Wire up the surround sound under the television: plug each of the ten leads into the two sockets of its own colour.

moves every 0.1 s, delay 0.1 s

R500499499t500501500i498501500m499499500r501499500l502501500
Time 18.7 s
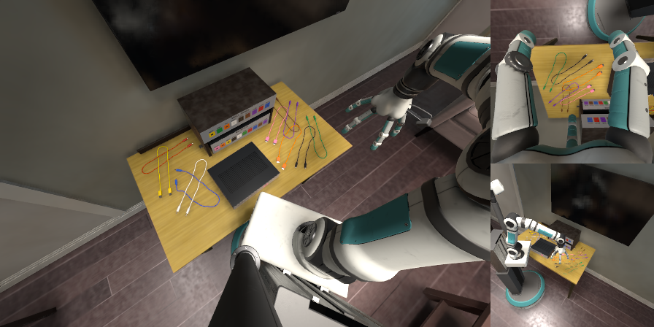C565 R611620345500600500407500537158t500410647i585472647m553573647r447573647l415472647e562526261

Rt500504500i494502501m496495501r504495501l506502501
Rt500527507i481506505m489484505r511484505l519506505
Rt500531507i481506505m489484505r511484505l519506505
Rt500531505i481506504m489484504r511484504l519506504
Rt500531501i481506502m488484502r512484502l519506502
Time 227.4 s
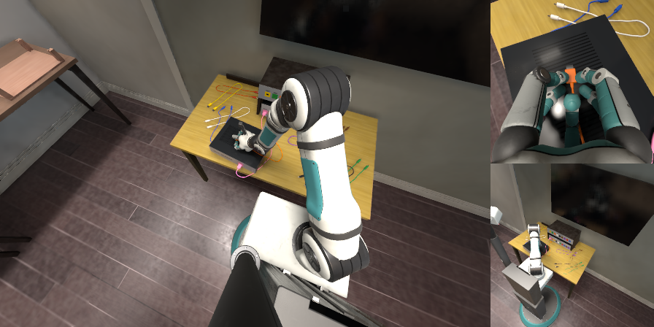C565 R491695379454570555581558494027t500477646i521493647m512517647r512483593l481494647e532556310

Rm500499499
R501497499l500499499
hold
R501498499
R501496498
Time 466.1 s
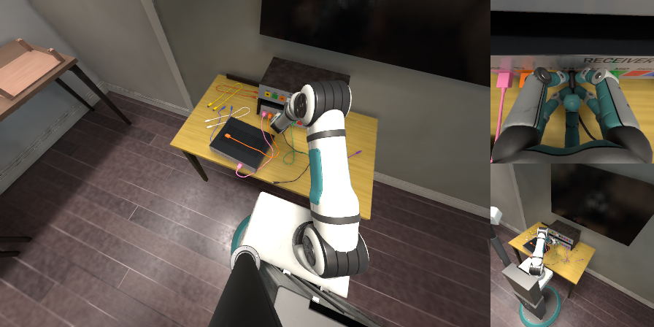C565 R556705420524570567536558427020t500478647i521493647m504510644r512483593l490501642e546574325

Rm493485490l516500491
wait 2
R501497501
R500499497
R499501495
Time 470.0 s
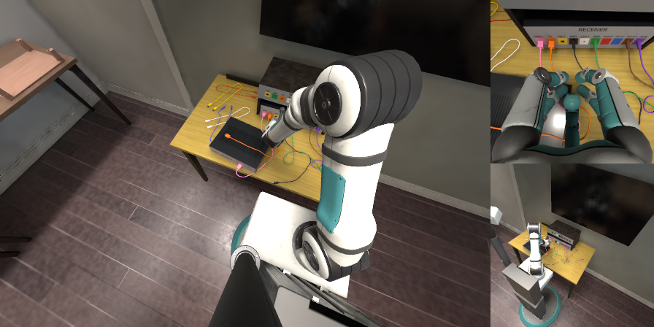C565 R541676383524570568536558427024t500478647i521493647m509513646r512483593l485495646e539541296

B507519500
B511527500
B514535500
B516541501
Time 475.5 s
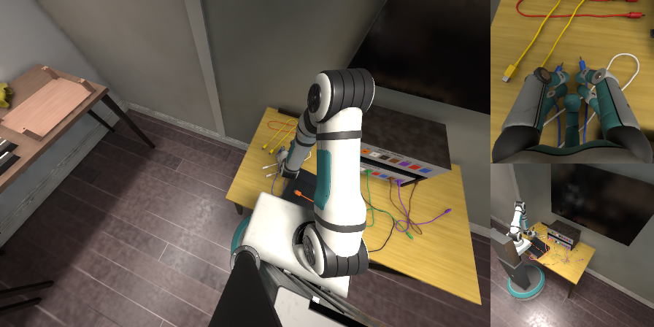C565 R561710365516572567543556429024t500478647i521493647m509513646r512483593l485495646e553563319

R517509514
R506508503
R500506499499500500500
R500503499
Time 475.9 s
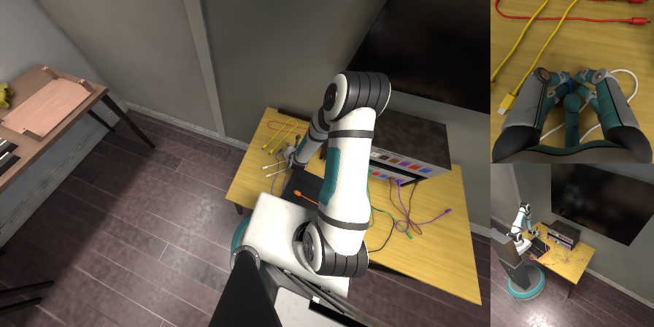C565 R567714370514575565545553428024t500478647i521493647m509513646r512483593l485495646e558566320

hold
Rm499502501l498502501
Rm499503502l497503502
Rm499505502l496504502
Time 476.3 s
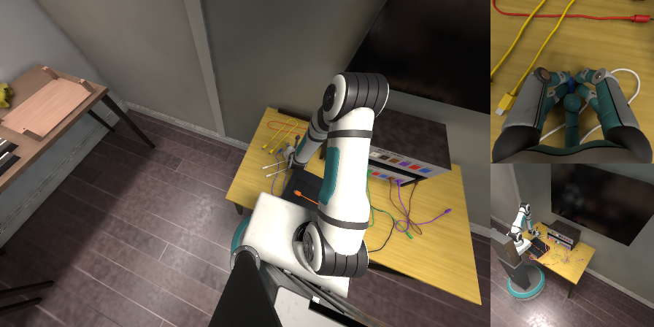C565 R567714370514576564545553428023t500478647i521493647m510512646r512483593l486494646e558566320

R500501499m499506502l495505502
Rm500506502
Rm500507502l494505501
hold
Rt500498499i502499500m495493498l509503498
Rm491486490l516505490
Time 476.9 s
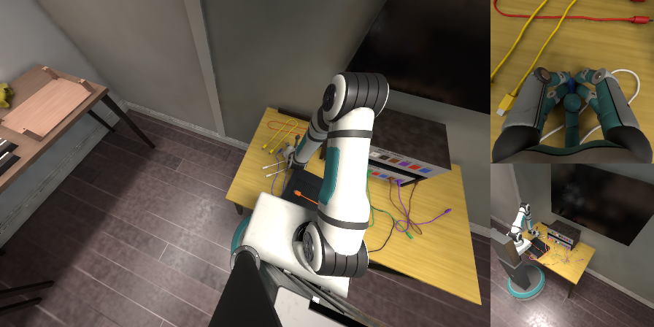C565 R567714371514575564545553428024t500477647i521493647m509513647r512483593l486496646e558566320

Rm491487491
Rt500499500m492492493l509505493
Rm491495495l507507495
Rm491496495
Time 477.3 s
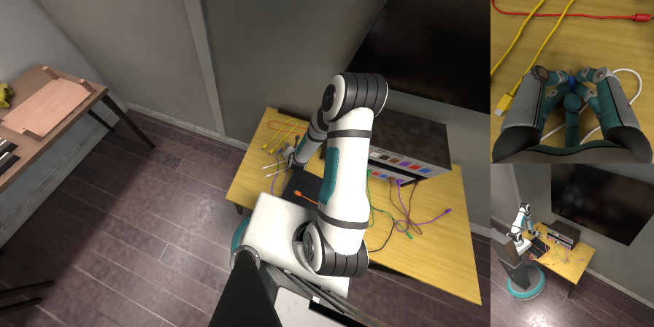C565 R567715370514576564545553428022t500476646i523492647m508508645r512483593l490495645e558566320

hold
hold
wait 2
Rm490488489l515506489
hold
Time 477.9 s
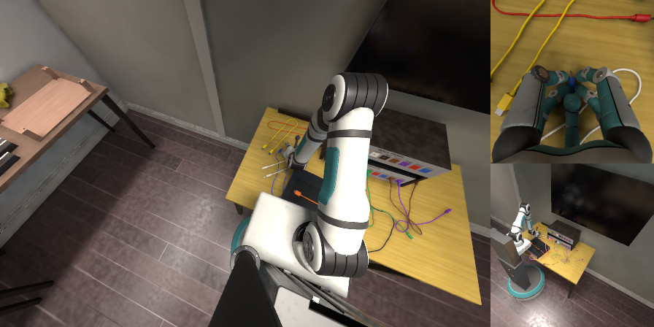C565 R567715370514576564545553428022t500476646i523492647m508509645r512483593l489496645e558566320

Rm490488490l515506490
Rm489491492l513508491
Rl512509491
hold
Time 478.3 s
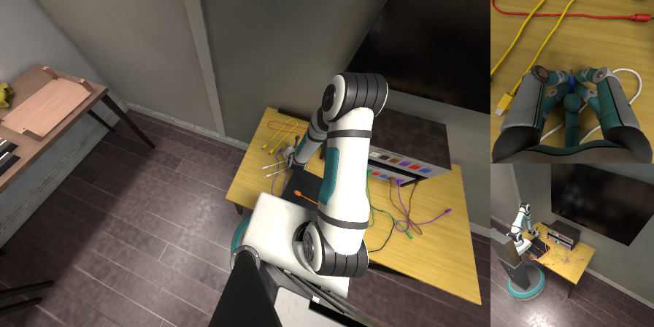C565 R567715370514576564545553428022t500476646i523492647m508507644r512483593l491494644e558566320

hold
hold
hold
Rt500502500i498501500m505506500l492497500
hold
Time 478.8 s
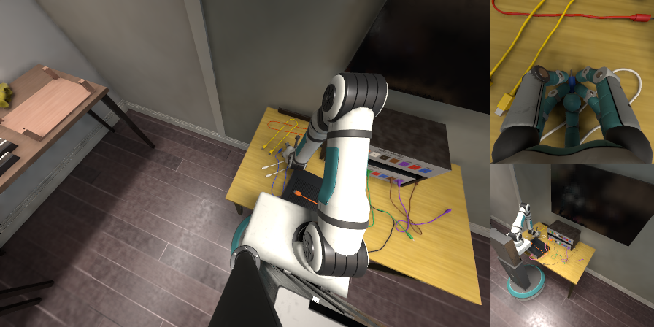C565 R567715370514576564545553428022t500476646i523492647m508508644r512483593l490494644e558566320

Rm505506500
Rm505507500l492498500
Rm500503502l498501502
Rm498500502l501502502
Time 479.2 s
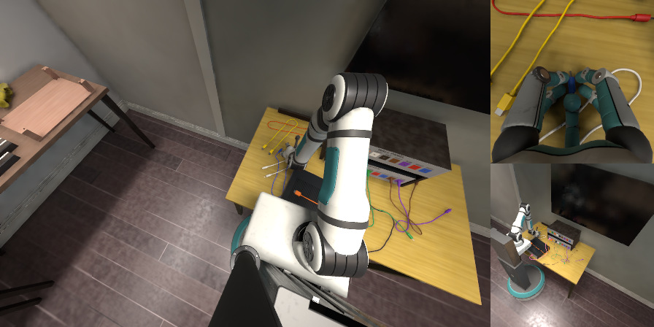C565 R567715370514576564545553428027t500478646i521493647m514515644r512483593l482492644e558566320

Rm496497501l506505500
Rm492495500l506507500
Rm491496500l506508500
Rm491497499l505507500
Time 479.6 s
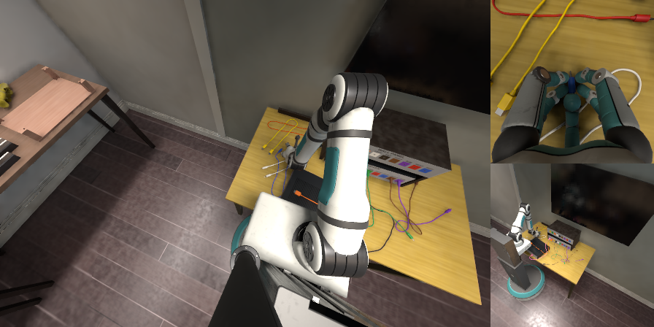C565 R567715370514575564545553428022t500478646i521493647m509511645r512483593l488496645e558566320

Rm494501500l500505501
Rm496504500l496503501
R501500499m498506500l492501501
R502496498500495500500m500508500l492500500
R502493497500490500500m502508500l492498500
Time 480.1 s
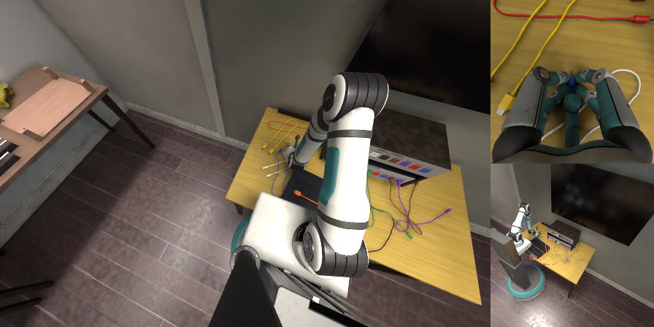C565 R567714371513575564546553429023t500478646i521493647m507512646r512483593l486497646e559565320

R501497498500492500500m505506500l494496500
R501503499m503499500l500497500
R500505499m501496500l503499500
R500504499m499493500l505501500
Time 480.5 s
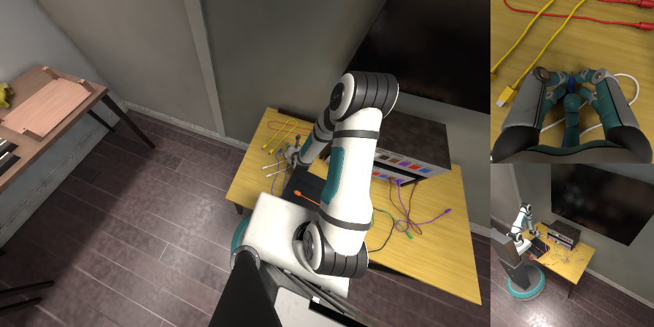C565 R567714370508576565552553433026t500478646i521493647m511517646r512483593l481494646e562565320

Rm497492500l508503500
Rm496493499l507505499
Rm496495500l506506499
Rm497500501l500506501
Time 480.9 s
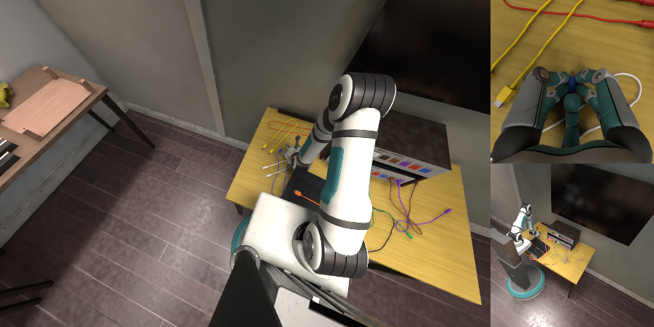C565 R567715370508575565552553433021t500477646i521493647m509509646r512483593l489494646e562566320

Rm497505501l495507501
Rm498510500l491507501
Rm498512500l488507500
Rm498512500l489506500
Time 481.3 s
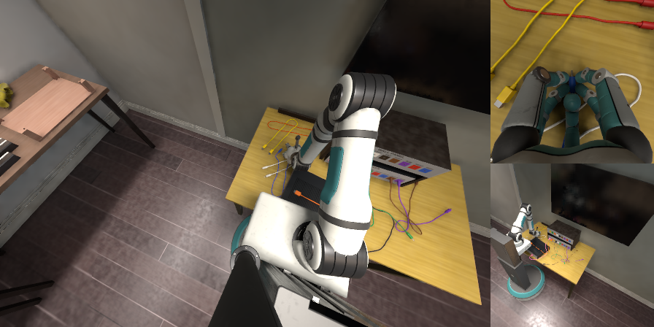C565 R567714371508575566552553433022t500478646i521493647m508511646r512483593l488496646e562566320

Rm500512501l488504501
Rm502511502l487501503
Rm504509504l489498505
Rm503503504l495496504
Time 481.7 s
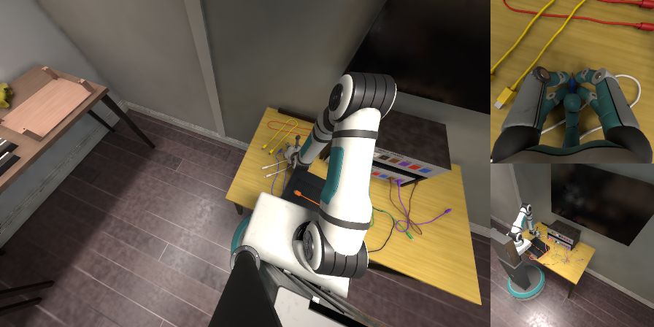C565 R567714371508575566552553433025t500478646i521493647m508516644r512483593l483498644e562566320

R500503496m501496502l502495503
R500504495
hold
hold
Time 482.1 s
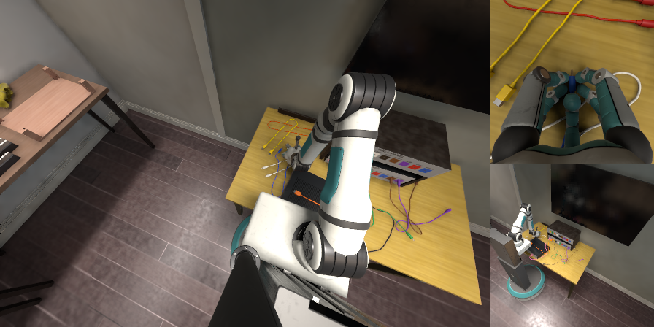C565 R567715369508575565552553433023t500478646i521493647m511510646r512483593l487492646e562566321

Rm498504501l497504501
Rm497508502l494507502
Rt500498500i502499500m490497499l506510499
Rm487489490l514510490
hold
